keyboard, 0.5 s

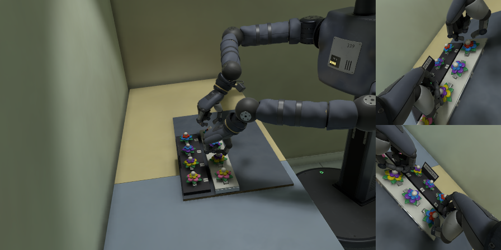R 30 597 1047, -1 100 0, -94 -1 -35, 9, tips 18 30 106, 18 64 108, 7 44 74, -10 41 66, -22 39 59. L 40 611 866, -3 100 1, 91 3 -41, 0, tips 17 -39 102, 20 -51 104, 7 -43 74, -10 -40 65, -21 -39 59. Camera 667, -5 49 87, 100 9 0

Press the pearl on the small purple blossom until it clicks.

R> x1 L> a2 r38 w2 thumb 2 -11 -7 index 3 10 -8 middle 0 0 -3 ring 0 0 -3 little 0 0 -3
